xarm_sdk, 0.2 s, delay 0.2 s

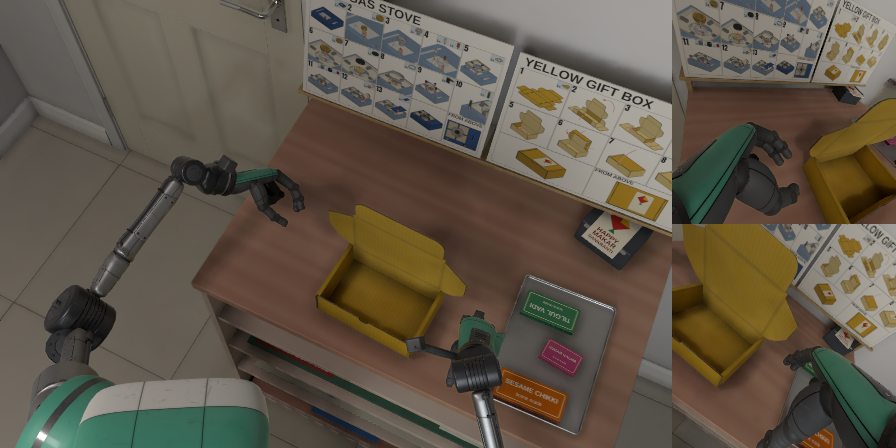R 501 -232 143, -2 8 -100, 100 9 -2, 96, tips 15 -12 123, 24 106 124, 6 107 126, -10 40 66, -21 39 60. L 621 180 150, -20 -75 -62, -98 15 13, 32, tips 15 -23 124, 24 -71 125, 6 -70 126, -10 -40 66, -21 -39 59. Base. Camera -11 -256 1437, 44 23 -87, 44 -90 -2
right.set_servo_cartesian([500.8, -232.0, 142.7, -179.1, -4.6, 95.1])
right.set_gripper_position(850)
right.move_thumb(14.8, -12.0, 123.0)
right.move_index(23.7, 105.6, 124.1)
right.move_middle(6.1, 106.6, 125.7)
right.move_ring(-9.9, 40.1, 66.3)
right.move_little(-21.0, 38.9, 59.6)
left.set_servo_cartesian([621.2, 180.3, 149.8, 167.8, -50.3, -89.4])
left.set_gripper_position(284)
left.move_thumb(14.8, -23.1, 124.1)
left.move_index(24.1, -70.5, 125.3)
left.move_middle(5.9, -69.8, 125.6)
left.move_ring(-9.6, -40.4, 65.7)
left.move_little(-21.3, -39.1, 59.4)
base.move(0.0, 0.0, 0.0)

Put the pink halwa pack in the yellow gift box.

right.set_servo_cartesian([512.5, -248.1, 139.1, -179.3, -4.2, 94.2])
right.set_gripper_position(795)
right.move_thumb(14.8, -2.0, 124.0)
right.move_index(23.7, 95.6, 125.1)
right.move_middle(6.1, 100.6, 124.7)
right.move_ring(-9.7, 40.4, 66.7)
right.move_little(-21.5, 39.6, 59.6)
left.set_servo_cartesian([621.1, 179.8, 149.9, 167.8, -50.2, -89.4])
left.set_gripper_position(287)
left.move_thumb(14.9, -22.9, 124.1)
left.move_index(24.2, -70.7, 125.3)
left.move_middle(5.9, -70.0, 125.6)
left.move_ring(-9.8, -40.1, 65.0)
left.move_little(-21.2, -38.3, 58.6)
base.move(0.0, -0.1, 0.0)
